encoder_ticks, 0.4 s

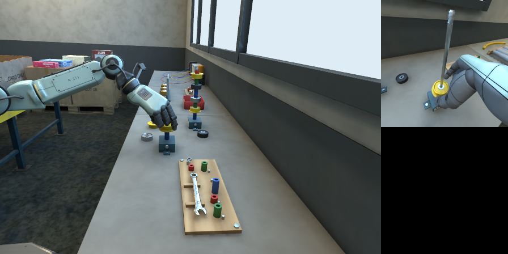R joints -18 9 100 -26 -72 77, 673 118 102, 36 30 -88, 64 -77 0, 40, tips 19 16 149, 19 96 150, 8 53 88, -13 49 78. Torso joints 678. Camera 621 -691 394, 16 92 -35, 99 -16 5
1849,2155,3188,1755,1228,2919,40,19,16,149,19,96,150,8,53,88,-13,49,78,678

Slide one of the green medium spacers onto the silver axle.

1910,2113,3257,1739,1220,2976,39,19,16,149,19,96,150,7,53,88,-13,48,80,678
